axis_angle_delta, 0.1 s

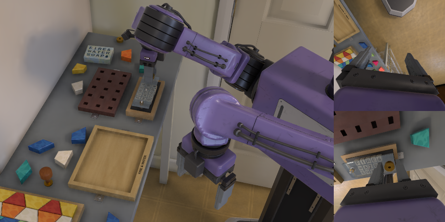R 106 -575 65, 0 0 -100, -83 -56 0, 35. L 419 -68 280, 0 0 -100, 0 100 0, 94. Camera 821 213 973, -50 -49 -71, -73 68 5

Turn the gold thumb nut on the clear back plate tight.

right position: 0.0 0.1 0.0; rotation: 0.00 0.00 1.00 35.0
left position: 0.0 0.0 0.0; rotation: -0.08 -0.07 0.99 0.1
